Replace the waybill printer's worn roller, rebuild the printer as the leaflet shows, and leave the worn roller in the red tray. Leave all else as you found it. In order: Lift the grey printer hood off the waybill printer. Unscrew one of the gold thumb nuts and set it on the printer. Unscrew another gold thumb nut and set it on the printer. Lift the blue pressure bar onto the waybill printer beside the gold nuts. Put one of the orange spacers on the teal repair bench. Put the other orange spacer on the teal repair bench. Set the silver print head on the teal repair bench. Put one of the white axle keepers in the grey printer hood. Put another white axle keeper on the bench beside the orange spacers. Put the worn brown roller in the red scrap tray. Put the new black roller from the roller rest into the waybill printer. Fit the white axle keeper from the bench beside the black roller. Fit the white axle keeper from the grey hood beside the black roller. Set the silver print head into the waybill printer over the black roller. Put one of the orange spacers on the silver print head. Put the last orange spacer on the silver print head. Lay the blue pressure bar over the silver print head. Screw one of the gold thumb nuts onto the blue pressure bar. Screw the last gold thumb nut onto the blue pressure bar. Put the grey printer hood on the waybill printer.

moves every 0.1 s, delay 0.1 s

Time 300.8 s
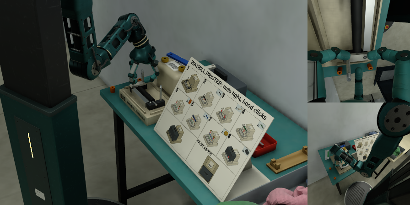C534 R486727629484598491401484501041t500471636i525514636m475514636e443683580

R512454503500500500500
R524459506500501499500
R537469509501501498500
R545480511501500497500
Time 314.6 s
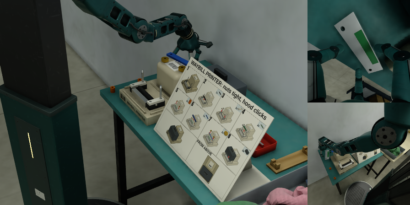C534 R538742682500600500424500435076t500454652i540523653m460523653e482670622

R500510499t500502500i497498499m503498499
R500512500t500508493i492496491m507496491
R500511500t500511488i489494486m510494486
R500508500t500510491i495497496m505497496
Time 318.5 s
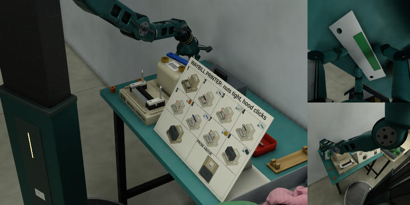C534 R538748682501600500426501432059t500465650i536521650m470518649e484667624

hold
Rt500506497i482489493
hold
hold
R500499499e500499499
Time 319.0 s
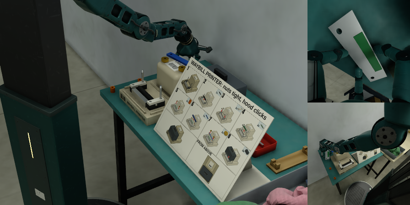C534 R538748682501600499426500432056t500467646i537521648m472516646e484667624

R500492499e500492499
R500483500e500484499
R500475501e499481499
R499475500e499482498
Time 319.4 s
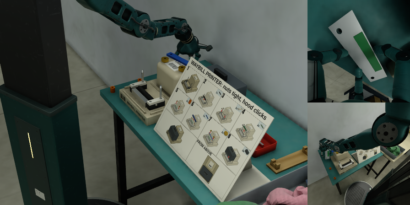C534 R539745682500600500426500432055t500467646i537522648m473516645e484664624

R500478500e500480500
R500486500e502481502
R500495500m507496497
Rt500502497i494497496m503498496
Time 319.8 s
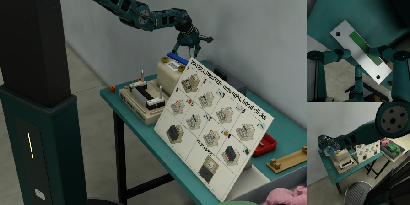C534 R538736682500600500426500433038t500472645i525514644m478513643e484655624

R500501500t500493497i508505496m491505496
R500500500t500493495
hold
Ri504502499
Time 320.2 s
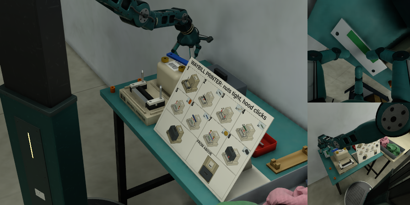C534 R538736682500600500426500432043t500468641i525514639m475514639e484655624

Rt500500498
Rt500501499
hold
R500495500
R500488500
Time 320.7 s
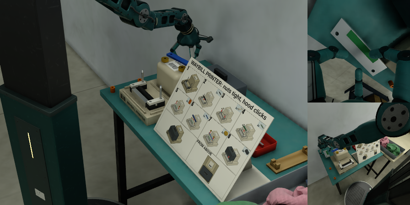C534 R538736682500600500426500432050t500467638i529517638m471517638e484655624

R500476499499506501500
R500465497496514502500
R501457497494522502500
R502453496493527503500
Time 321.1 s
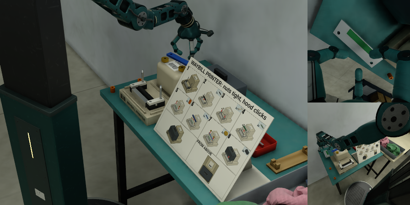C534 R538726681499600497420498440050t500467638i529517638m471517638e482657623

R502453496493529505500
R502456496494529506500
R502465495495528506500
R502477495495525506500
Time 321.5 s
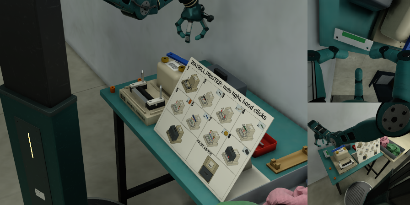C534 R539706679490599491403488479050t500467638i529517638m471517638e485648630

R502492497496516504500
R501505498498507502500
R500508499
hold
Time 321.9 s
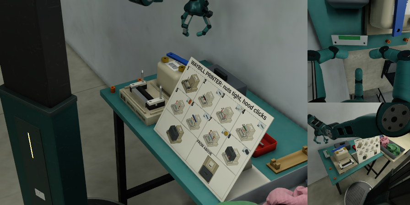C534 R539702677481598490402482505050t500467638i529517638m471517638e490639634

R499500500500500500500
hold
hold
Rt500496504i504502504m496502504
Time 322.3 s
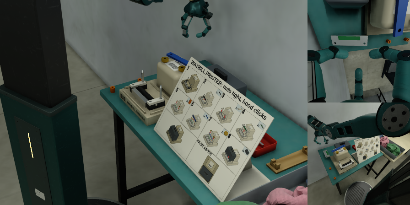C534 R539703677481598490402482505050t500467638i529517638m471517638e490639634

Rt500482512i516509512m484509512
Rt500466515i532518515m469518515
R500500500t500460510i538522510m462522510
Rt500468503i526515503m474515503
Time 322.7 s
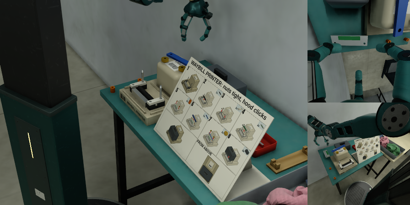C534 R539703677481598490402482505101t500441653i551530653m449530653e490639634

Ri513507499m487508499
Rt500492499i505503499m495503499
Rt500496499m497502499
hold
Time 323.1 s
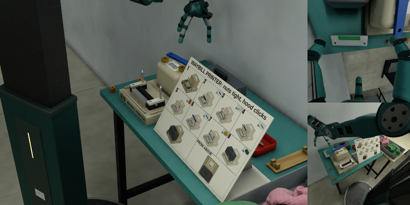C534 R539703677481598490402482505148t500416653i572541653m428542653e490639634

Rt500507500i497498500m502499500
Rt500514500i492495500m507496500
R500500500500501500500i490494500m510494500
Rt500509499i491495499m509495499
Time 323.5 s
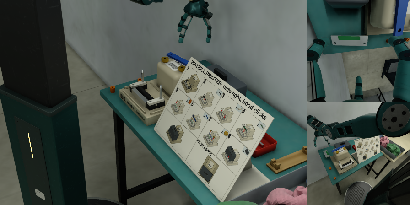C534 R539703677481598490402482505137t500425653i567539653m432539653e490639634

R500500500500500500500t500505499i491495499m509495499
Rt500504500i491495500m509495500
Rt500504500i489494500m510494500
Rt500506500i489494500m511494500
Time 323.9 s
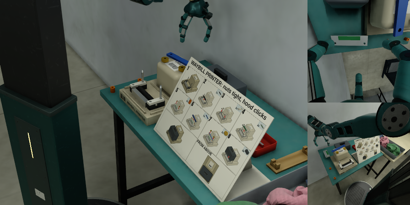C534 R539703677481598490402482505114t500433652i556532652m444532652e490639634

Rt500508500i490494500m510494500
Rt500508500i496497500m504498500
Rt500508500i496497500m504497500
Rt500508500m504498500
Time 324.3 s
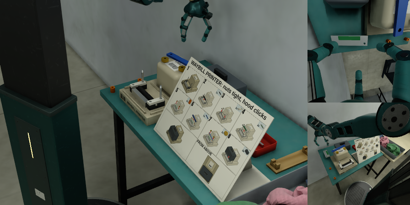C534 R539703677481598490402482505093t500442652i546526652m454527652e490639634

R500501500t500498500i499499500m501499500
R500506500t500502500i493496499m507496499e500506500
R500513500i499499500m501499500e500513500
R500519500t500505500e500519500
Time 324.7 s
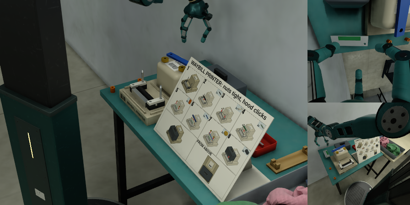C534 R539705677481598490402482505084t500445652i541524652m458524652e490639634

R500524501t500501500i501501500m500500501e500520500
R500526500t500506500i493496499m507496499e500520501
R500522500t500503500i501501500m499500500e500520500
R500521500t500502500e500520500
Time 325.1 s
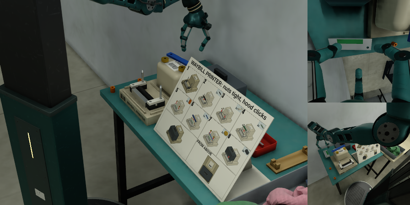C534 R539716677481598490402482505076t500450652i539522652m461522652e490648634

R500520500e500520500
R500519500e500520500
R500519500e500520500
R500520500e500520500
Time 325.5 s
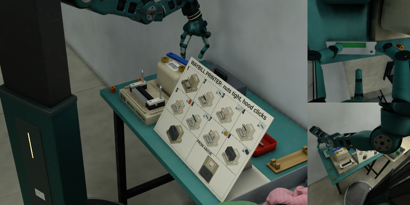C534 R539724677481598490402482505082t500451652i543525652m458525652e490657634

R500520500e500521500
R500520500e500521500
R500518500e500521500
R500512500e499520499
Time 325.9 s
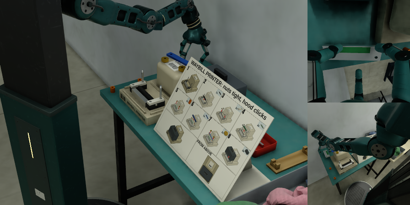C534 R539733677481598490402482505082t500451652i543525652m457525652e490666634

R500505500
hold
hold
hold
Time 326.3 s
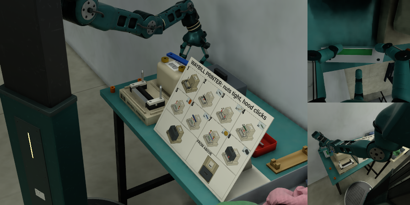C534 R539735677481598490402482505082t500451652i543525652m457525652e490671634

hold
R499504499
R498509499
R498511499
R497512499t500503500i498499500m502499500
